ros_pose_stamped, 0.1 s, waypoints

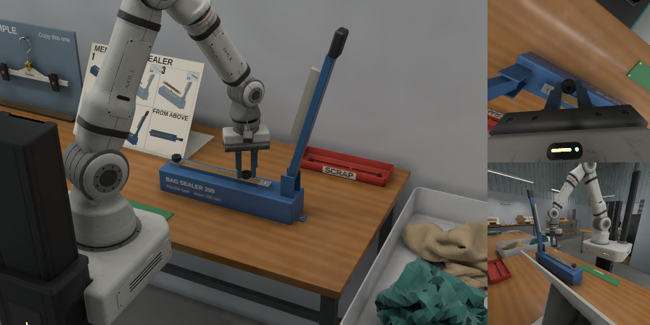R 410 -183 935, -1 0 -100, -56 83 1, 25. Base. Camera -928 -828 1803, 78 38 -49, 43 -90 -1
pose: {position: {x: 0.4101, y: -0.1832, z: 0.9354}, orientation: {x: 0.290, y: -0.957, z: -0.002, w: 0.006}}
gripper: {position: 0.0249}
base: {forward: 0.0000, left: 0.0000, turn_left: 0.000}

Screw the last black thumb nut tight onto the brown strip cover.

pose: {position: {x: 0.4626, y: -0.2053, z: 0.9262}, orientation: {x: 0.471, y: -0.882, z: -0.005, w: 0.007}}
gripper: {position: 0.0150}
base: {forward: 0.0000, left: -0.0001, turn_left: -0.001}
